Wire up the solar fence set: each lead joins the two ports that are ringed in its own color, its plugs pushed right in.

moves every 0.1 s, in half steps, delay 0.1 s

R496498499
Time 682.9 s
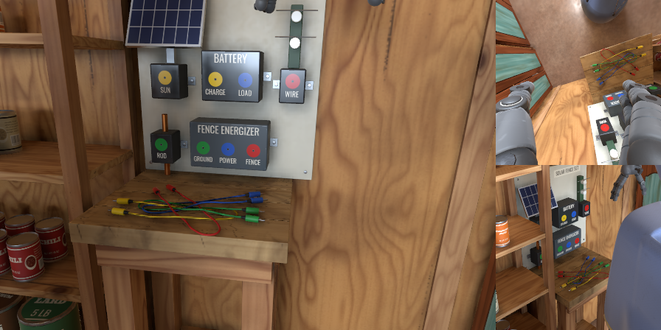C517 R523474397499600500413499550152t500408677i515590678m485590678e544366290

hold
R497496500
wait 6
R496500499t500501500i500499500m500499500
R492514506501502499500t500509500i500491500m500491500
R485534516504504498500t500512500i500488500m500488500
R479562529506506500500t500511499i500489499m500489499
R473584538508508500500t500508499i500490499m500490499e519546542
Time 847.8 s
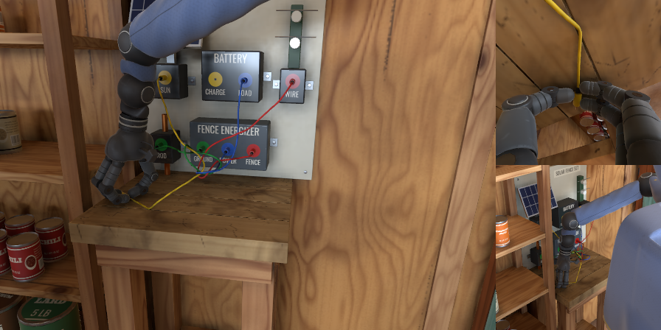C517 R424579437479598507437492423005t500484658i515511658m485513659e522454370

Rm500485492
Ri500487494
Rt500517489
hold
hold
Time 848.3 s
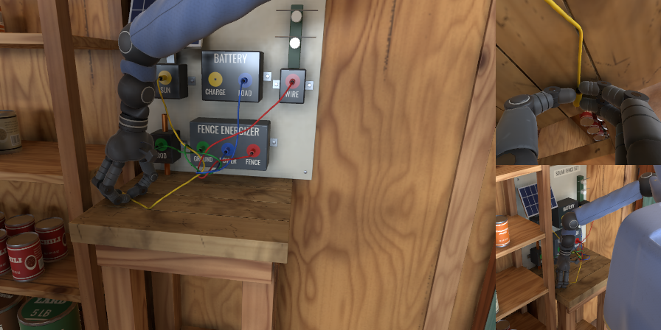C517 R424579437479598507437492423004t500485658i515510658m485513660e522454370

R500488497500502500500
R501472496500504500500
R505442494501512499500t500517490
R508418491501520499500t500514492i500490495m500488494e516450485
R515400489501526499500m500487494
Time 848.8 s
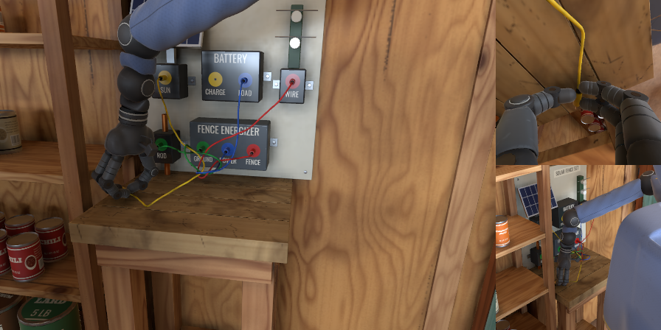C517 R425571436480598509432493427004t500485659i515510659m485513660e525448368

R521394489500528497500t500516490i500488494m500486493
R528390490500530497500t500518489i500487493m500484492
R531394490500530497500t500519488i500486492m500483491
R535396491500530497500e523434469
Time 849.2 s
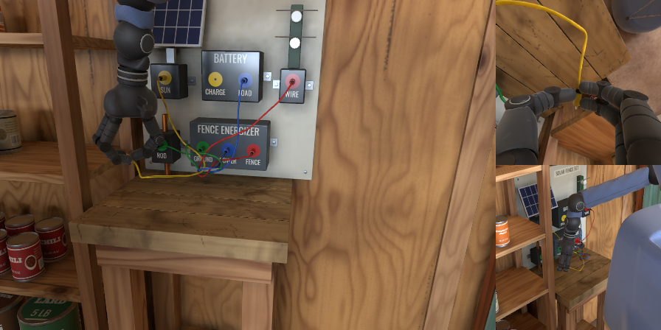C517 R431549434484598514418495443004t500485659i515510659m485513661e531435361

R538396491500530497500t500519487i500485492m500483490e521434468
R541396494500530497500e521438465
R544402494500530497500e515440465
R551402500500530497500
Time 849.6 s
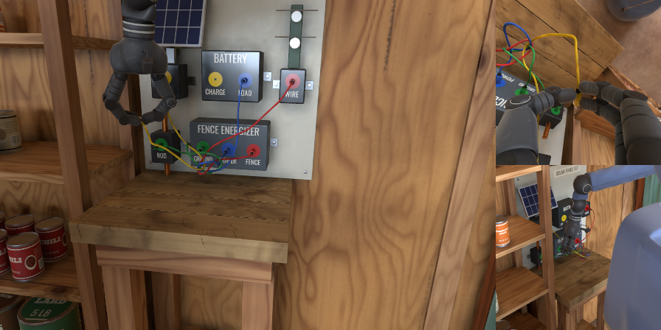C517 R440527433489598518407496463003t500485659i515510660m485513661e535420354

R558408507500530497500e515444462
R569426519498530496500e501420463
R579446532498530496500t500518488i500486492m500484491e488404465
R584468547498530496500t500515491i500489495m500486493e489432476
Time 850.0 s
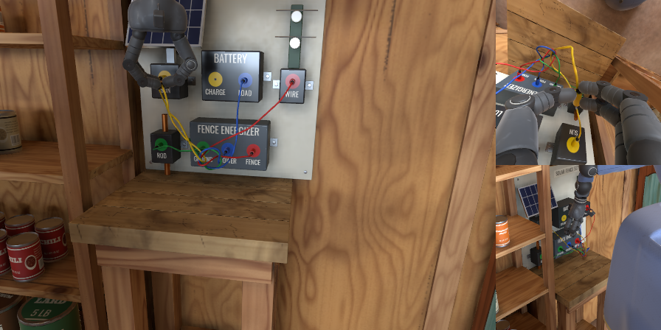C517 R454510435495598519401498485003t500485659i515509660m485513661e536403346

R582488558500528497500t500514491m500487493e494482497
R565508568500526497500t500515490i500489493m500486492e488510519
R546516571501524496500t500517489i500487492m500484491
R521516557501518496500t500519487i500486491m500483490
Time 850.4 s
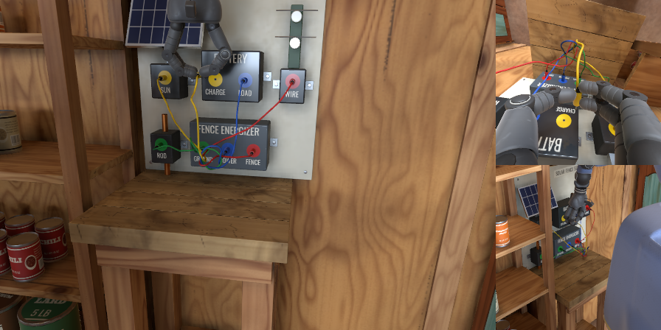C517 R471509449500598519400499505004t500485660i515509660m485513661e532402348

R506510535t500520487i500485491m500482490
R499504513501504499500
Rt500517489i500487493m500485492
R496498499501500499500t500515491i500489494m500486493
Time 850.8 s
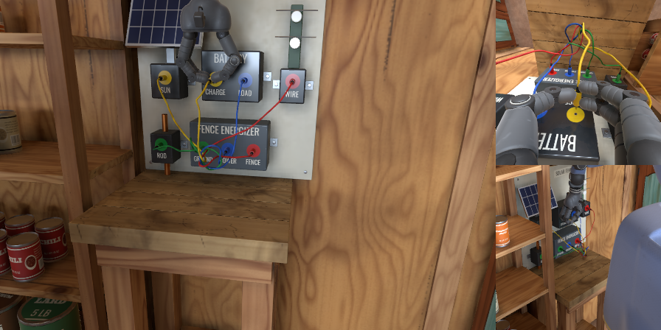C517 R473511455503598519401500512003t500485660i515509660m485512661e531403351

R497498500
Rt500515490
R497498506492498500500
R499496510486496501500
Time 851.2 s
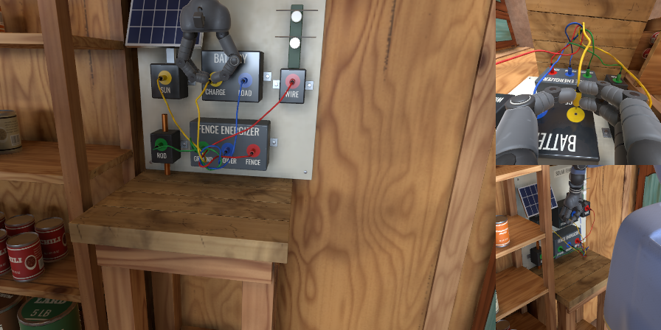C517 R473511455503598519401501512003t500485660i515509660m485512662e529403352

R498496511490496502500
R498496511
R498496509
R499496510
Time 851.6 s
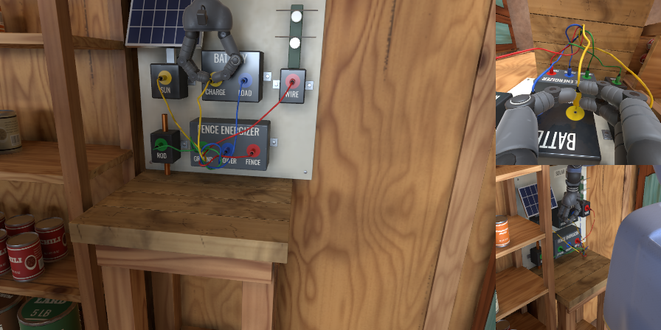C517 R473511458501599513400500510003t500485660i515509660m485512662e526403355

R499498510
R499498510
R498498511
R499498513t500517488i500487492m500485491
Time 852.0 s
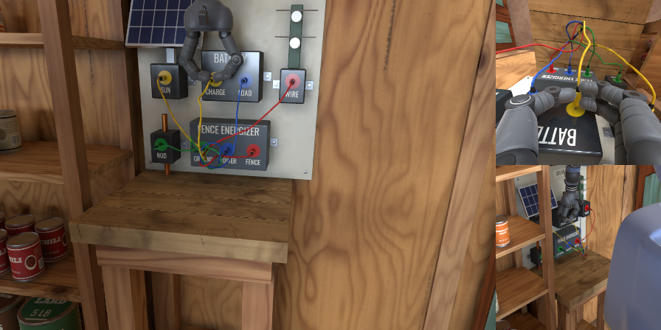C517 R474511460501599513400500510003t500485660i515509661m485512662e525404356

R499496513t500519487i500486491m500484490
R499498513t500520486i500484490m500482489
R499498516
R498496520
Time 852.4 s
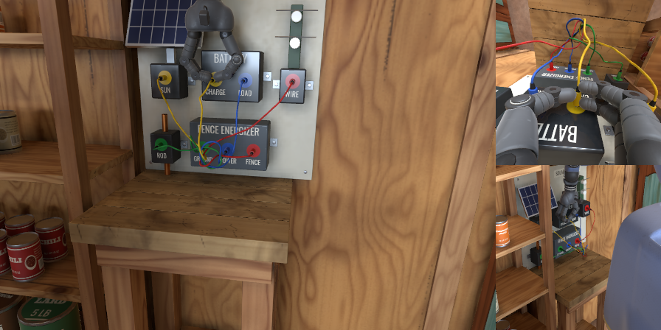C517 R474511462501599513400500510003t500485660i515509660m485512662e524404357

R500498521
R499498518
R500498521
hold
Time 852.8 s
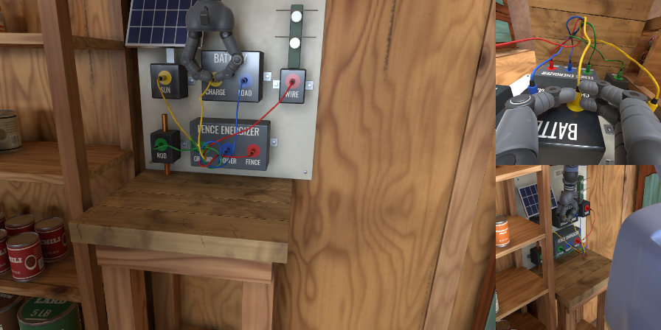C517 R474511463501599512400500510003t500485660i515509660m485512662e523405359

R499498516
R498498509
R499498504
R497498500
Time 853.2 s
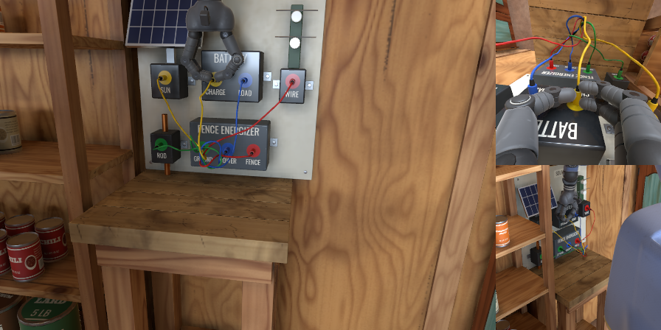C517 R474511463502599513400500510004t500485660i515510660m485512661e523404358

hold
hold
R496498499i500485491m500483490e496494502
R496498496t500513491i500492494m500490493e494490500
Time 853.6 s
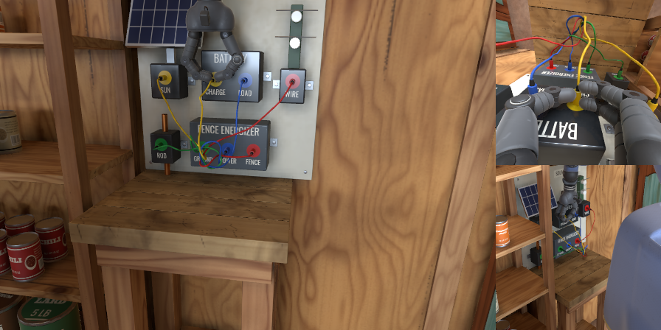C517 R474511463501599513400500510004t500485660i515509660m485512661e524403358

Rt500500497i500504498m500502497e494492500
Rt500492498i500512499m500509498
Rt500491499i500513500m500510499
Rt500492501
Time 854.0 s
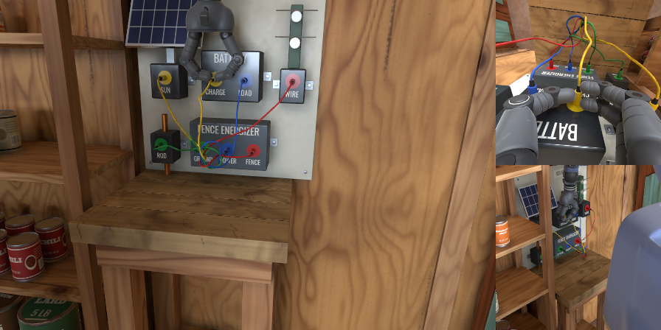C517 R474511463502599513400500510013t500481658i515516659m485517659e523402357

Rt500497501i500504501
R496494499
R496486496t500501500m500500501e496492502
R497474492i500499500e494478495
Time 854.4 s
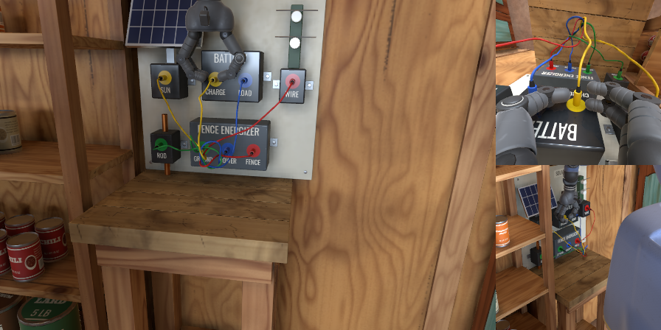C517 R474510462501599513400500510024t500476659i515523660m485523660e523400357

R502458486e501472484
R512448481503502500500e513476474
R533456484506502500500e525484466
R553476486506502500500e535498464
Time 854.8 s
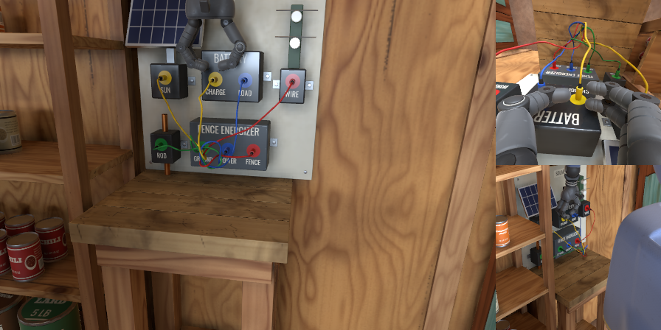C517 R476502460502599515401500510023t500477659i515522660m485522661e526394351

R563494490506502500500e538508467
R562506494507504498500e538514470
R545524498e530522482
R528536501504502498500e521528495
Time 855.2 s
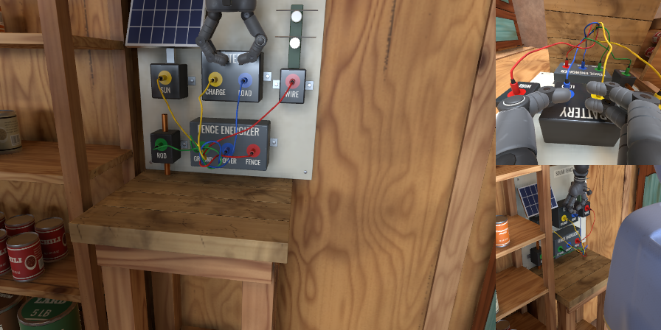C517 R490502458502598519401500513023t500477659i515522660m485522661e533396344

R513538504
R502532504
R497522503
R499512501
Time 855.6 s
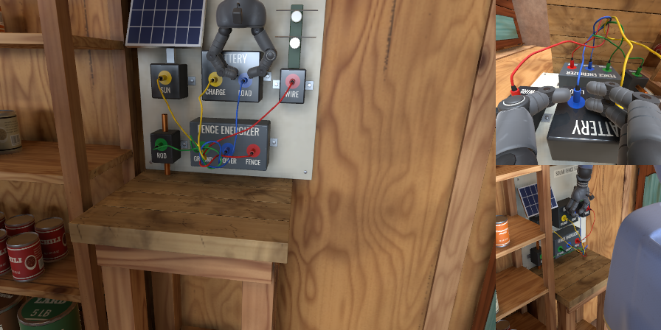C517 R492510459503598520401500513023t500477659i515522660m485522661e535401345

hold
hold
hold
R496498499t500504500i500496500m500495500
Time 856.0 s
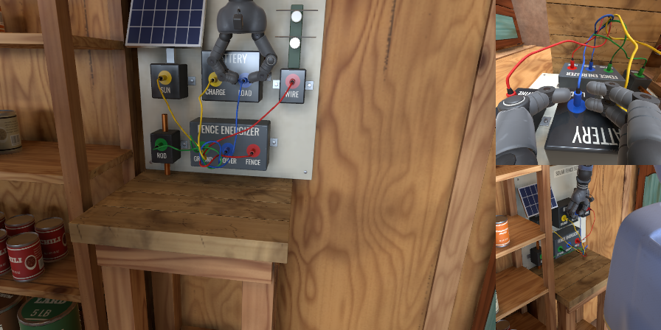C517 R493511459503598520401500513023t500477659i515522660m485522661e535401345

R496500499t500505500i500495500
Ri500495500m500494499
R497498497t500503500i500495500m500494499
Rt500503500i500495500m500495500
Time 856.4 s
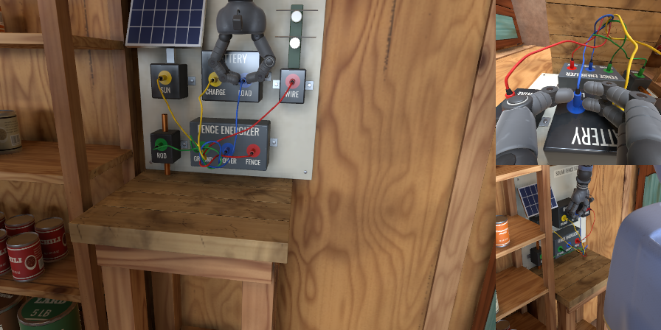C517 R493511459503598520401500513012t500481659i515516660m485516660e535401345

Rt500503500i500495500m500495500
Rt500499500i500495500m500495500
Ri500495500m500500499
Rt500498499i500495500m500500499
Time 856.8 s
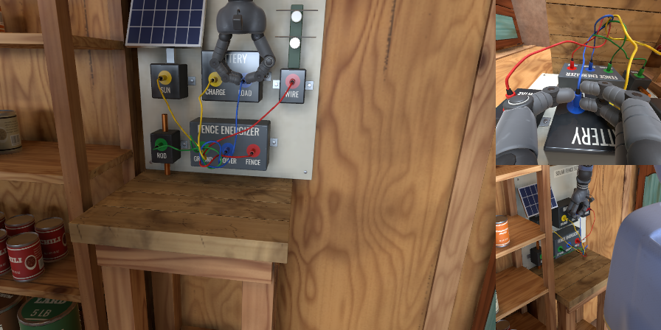C517 R493511459503598520401500513007t500482659i515510660m485512661e535401345

Rt500504498i500499499m500497498
Rt500505498
hold
Rt500504498i500499499m500496499
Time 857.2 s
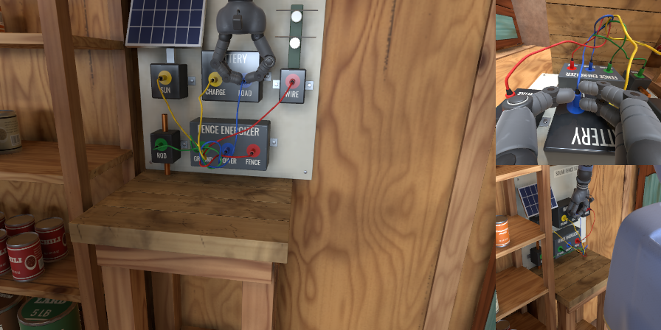C517 R493511459503598520401500513006t500483658i515510660m485513660e535401345

Rt500504498i500498499
Rt500505498m500495498
Ri500497499m500494498
Rt500506497i500497498
Ri500496498m500493497
Rt500507497
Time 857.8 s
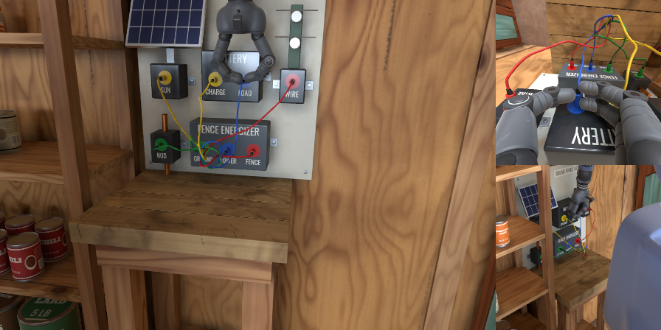C517 R493511459503598520401500513004t500484659i515509659m485513661e535401345

Ri500496498m500492497
Rt500508496i500495497m500492496
Rm500491496
Rt500509495i500494497
R497498500m500490495
R499498504t500510495
R498498509t500510494i500493496m500489495
R499498513
R499498516t500511494i500492496m500488494
R499498516
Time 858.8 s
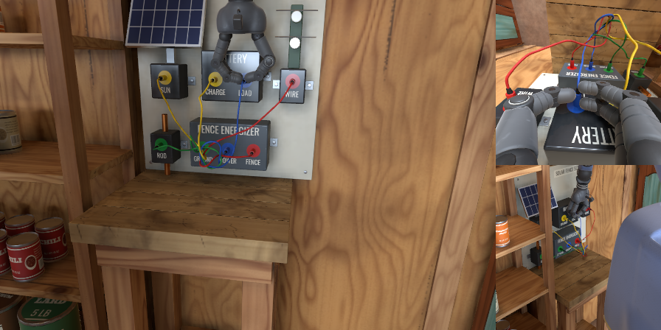C517 R493511460503598520401500513004t500484659i515509659m485513661e534401346

R499498518t500512493
R499498513
R497500506t500513492i500491495m500487493
R497500500
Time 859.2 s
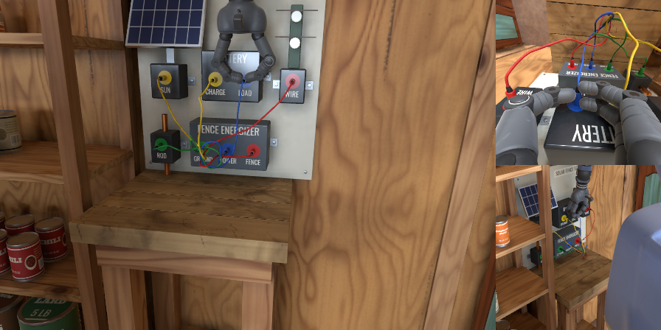C517 R493511460503598520401500513004t500484659i515509659m485513661e534402346

Rt500514492i500490495m500486493
hold
R496498502t500515491i500489494m500485492
hold
Rt500516490
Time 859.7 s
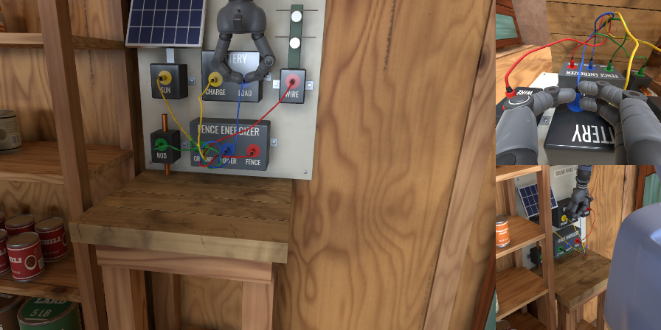C517 R493511460503598520401500513004t500484659i515509659m485512661e535401346

R497500500t500512492i500493495m500489493
R496500499t500502497i500503498m500499496
Rt500494500i500512500m500508498
Rt500492501i500513501m500510499
Rt500491502i500511502
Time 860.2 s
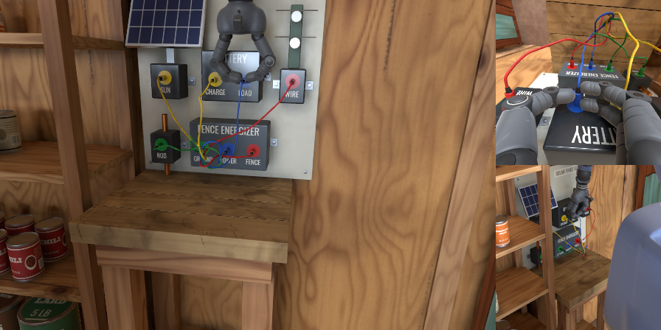C517 R493511460503598520401500513016t500480659i515518659m485518659e535402346

Rt500496500i500505501m500504501
hold
R499494499t500501499
R497482494t500501500
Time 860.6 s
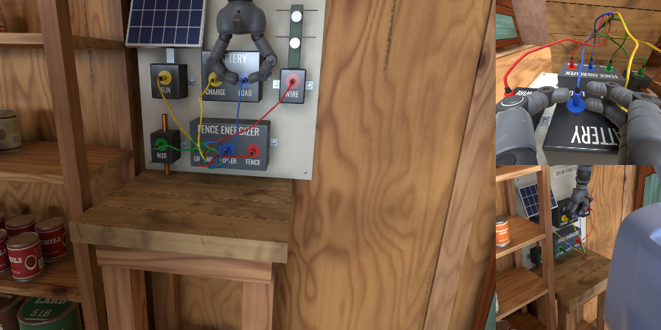C517 R493511460503598520401500513024t500476658i515522660m485522660e535402346

R495464487
R493442464
R489428438
R485426419e524458438
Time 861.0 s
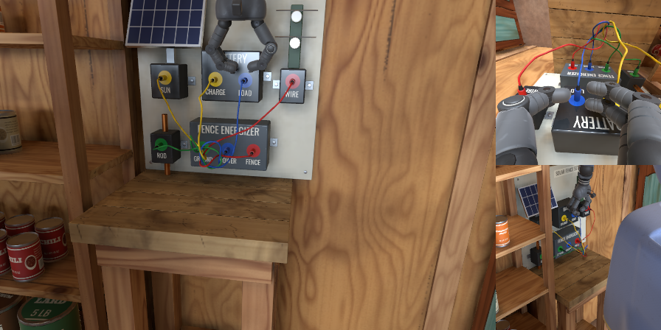C517 R492501453503598521401500513023t500477659i515522660m485522660e538396339

R484430410e524456432
R484438410e512440430
R483444414e508438432
R486456433e507460447
